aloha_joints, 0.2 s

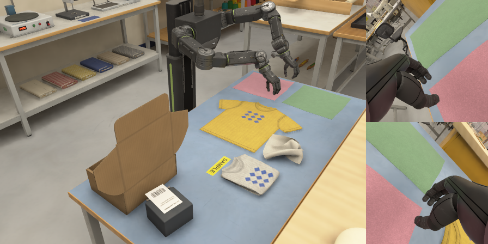R joints 84 30 -91 86 52 -67 65, 633 -99 47, 0 0 -100, 100 0 0, 31, tips 13 18 105, 18 61 105, 3 61 105, -10 62 102, -23 63 92. L joints 107 29 -124 89 66 -48 76, 629 127 48, 0 0 -100, -100 0 0, 31, tips 12 -18 105, 18 -61 105, 3 -61 105, -10 -62 102, -23 -63 92. Torso joints 617. Base. Camera 1294 -1592 882, -56 63 -55, 76 64 -4
[1.862, 0.498, -2.167, 1.558, 1.158, -0.841, 1.321, 0.38, 0.012, -0.018, 0.105, 0.018, -0.061, 0.105, 0.003, -0.061, 0.105, -0.010, -0.062, 0.102, -0.023, -0.063, 0.092, 1.473, 0.524, -1.588, 1.509, 0.913, -1.173, 1.129, 0.38, 0.013, 0.018, 0.105, 0.018, 0.061, 0.105, 0.003, 0.061, 0.105, -0.010, 0.062, 0.102, -0.023, 0.063, 0.092, 0.617, 0.000, 0.000, 0.000]

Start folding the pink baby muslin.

[1.848, 0.498, -2.170, 1.559, 1.140, -0.835, 1.334, 0.38, 0.013, -0.018, 0.104, 0.018, -0.061, 0.105, 0.003, -0.061, 0.105, -0.010, -0.061, 0.102, -0.023, -0.063, 0.092, 1.461, 0.522, -1.591, 1.504, 0.902, -1.163, 1.133, 0.38, 0.013, 0.018, 0.105, 0.018, 0.061, 0.105, 0.003, 0.061, 0.105, -0.010, 0.062, 0.102, -0.023, 0.064, 0.092, 0.617, 0.000, 0.000, 0.000]
